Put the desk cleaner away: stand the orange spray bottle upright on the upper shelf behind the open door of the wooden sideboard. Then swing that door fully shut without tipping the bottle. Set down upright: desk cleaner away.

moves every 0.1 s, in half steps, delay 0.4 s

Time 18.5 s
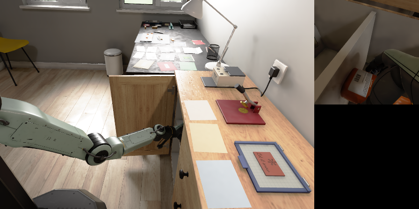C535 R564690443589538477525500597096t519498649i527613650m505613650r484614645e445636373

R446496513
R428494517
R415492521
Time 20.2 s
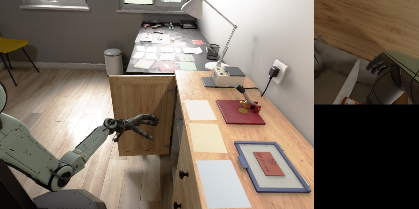C535 R495686455593534482519500598108t519493649i527619650m505619650r484620645e407652354

R399496514499496496500
R399496514499496496500
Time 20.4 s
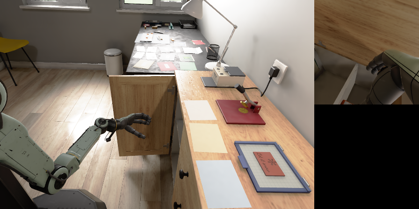C535 R483685456593532484517500599108t519493649i527619650m505619650r484620645e405653352

R399494514499496496500
R398494515500496497500
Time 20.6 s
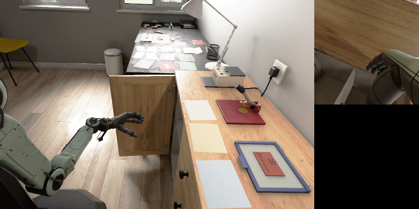C535 R475684457594532485515500599108t519493649i527619650m505619650r484620645e403653351

R399494514499496499500
R406496513499496499500
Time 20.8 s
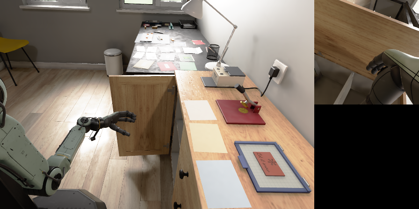C535 R464684459594530487514500599108t519493649i527619650m505619650r484620645e402653350

R418496513500496497500
R439496509
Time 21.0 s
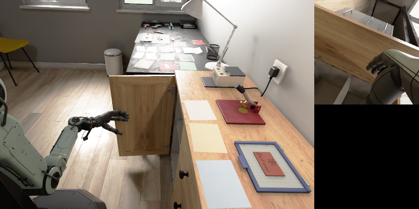C535 R452683460595528489512500599108t519493649i527619650m505619650r484620645e400653351

R462498507499500499500
R482498504
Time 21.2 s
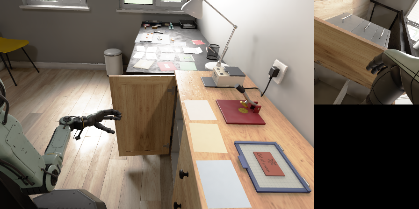C535 R439682462596527491510500600108t519493649i527619650m505619650r484620645e397653353

hold
R501500501
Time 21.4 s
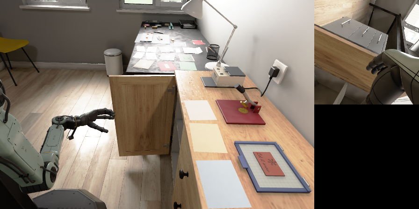C535 R430681463596526492508500600108t519493649i527619650m505619650r484620645e395652355

hold
hold
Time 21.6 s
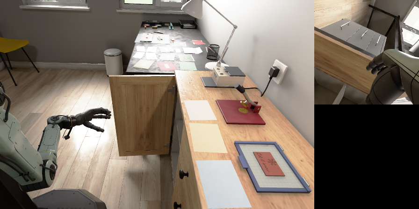C535 R427681463596526492508500600108t519493649i527619650m505619650r484620645e394652356

hold
R494498514
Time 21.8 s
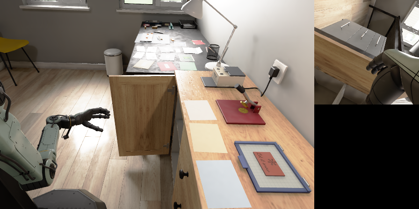C535 R427681463596526492508501600108t519493649i527619650m505619650r484620645e394652356

R491496531
R485494554500502497500
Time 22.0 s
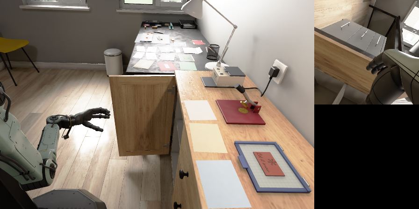C535 R427681463596526492508501600108t519493649i527619650m505619650r484620645e394652356

R482490570501502496500
R486488580501504496500
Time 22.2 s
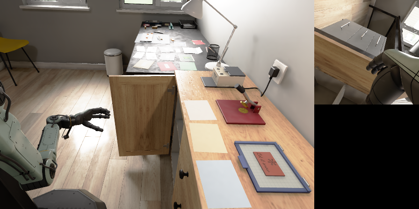C535 R427681464596526492508501600108t519493649i527619650m505619650r484620645e394652356

R497490578500508497500
R515492564499510499500
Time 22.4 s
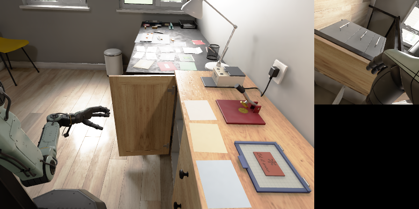C535 R425681470596525491509501600108t519493649i527619650m505619650r484620645e392650363

R532496544500512500500
R549498528501514501500
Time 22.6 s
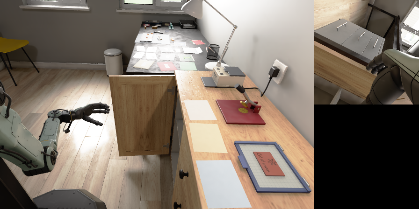C535 R423679476597523490510500599108t519493649i527619650m505619650r484620645e391648368

R559498515501514501500
R551500498500512500500
